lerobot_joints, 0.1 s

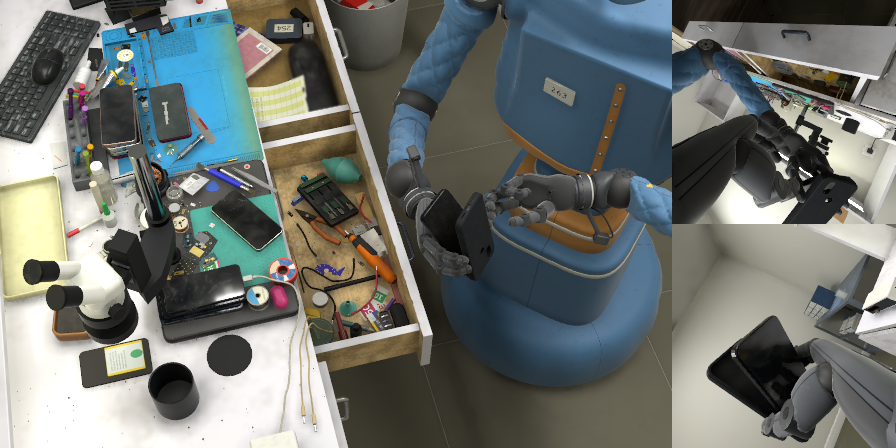R joints 27 15 -20 107 87 -30 45, 556 -30 255, -3 96 27, 100 3 0, 72, tips 17 3 123, 28 92 124, 6 92 125, -14 43 56. L joints 93 34 -119 137 -41 -58 -6, 455 -18 214, 90 -31 29, 20 91 36, 33, tips 17 -22 123, 26 -71 124, 6 -72 124, -13 -40 66. Torso joints 276. Camera 1419 277 1709, -45 -30 -84, -52 85 -3
{"right_j1.pos": 27.4, "right_j2.pos": 15.5, "right_j3.pos": -19.9, "right_j4.pos": 107.5, "right_j5.pos": 86.8, "right_j6.pos": -30.0, "right_j7.pos": 45.5, "right_grip.pos": 75, "right_thumb_x.pos": 17.3, "right_thumb_y.pos": 3.5, "right_thumb_z.pos": 123.4, "right_index_x.pos": 27.7, "right_index_y.pos": 92.1, "right_index_z.pos": 124.4, "right_middle_x.pos": 5.6, "right_middle_y.pos": 92.3, "right_middle_z.pos": 125.0, "right_ring_x.pos": -13.6, "right_ring_y.pos": 42.8, "right_ring_z.pos": 56.2, "left_j1.pos": 92.5, "left_j2.pos": 33.5, "left_j3.pos": -118.6, "left_j4.pos": 136.7, "left_j5.pos": -40.6, "left_j6.pos": -57.9, "left_j7.pos": -6.2, "left_grip.pos": 35, "left_thumb_x.pos": 16.8, "left_thumb_y.pos": -21.8, "left_thumb_z.pos": 123.1, "left_index_x.pos": 25.8, "left_index_y.pos": -71.4, "left_index_z.pos": 124.5, "left_middle_x.pos": 5.6, "left_middle_y.pos": -71.5, "left_middle_z.pos": 124.4, "left_ring_x.pos": -13.1, "left_ring_y.pos": -39.9, "left_ring_z.pos": 66.5, "t1.pos": 276.5}

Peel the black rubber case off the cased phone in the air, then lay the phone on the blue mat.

{"right_j1.pos": 27.4, "right_j2.pos": 15.6, "right_j3.pos": -19.9, "right_j4.pos": 107.6, "right_j5.pos": 86.7, "right_j6.pos": -30.0, "right_j7.pos": 45.6, "right_grip.pos": 60, "right_thumb_x.pos": 21.8, "right_thumb_y.pos": 42.1, "right_thumb_z.pos": 117.4, "right_index_x.pos": 25.7, "right_index_y.pos": 69.8, "right_index_z.pos": 123.5, "right_middle_x.pos": 4.6, "right_middle_y.pos": 74.5, "right_middle_z.pos": 123.0, "right_ring_x.pos": -13.5, "right_ring_y.pos": 42.9, "right_ring_z.pos": 56.1, "left_j1.pos": 94.6, "left_j2.pos": 31.9, "left_j3.pos": -117.1, "left_j4.pos": 137.9, "left_j5.pos": -33.0, "left_j6.pos": -59.8, "left_j7.pos": -7.7, "left_grip.pos": 35, "left_thumb_x.pos": 16.6, "left_thumb_y.pos": -21.3, "left_thumb_z.pos": 123.1, "left_index_x.pos": 25.5, "left_index_y.pos": -71.5, "left_index_z.pos": 124.4, "left_middle_x.pos": 5.6, "left_middle_y.pos": -71.9, "left_middle_z.pos": 124.5, "left_ring_x.pos": -13.3, "left_ring_y.pos": -40.0, "left_ring_z.pos": 65.9, "t1.pos": 276.5}
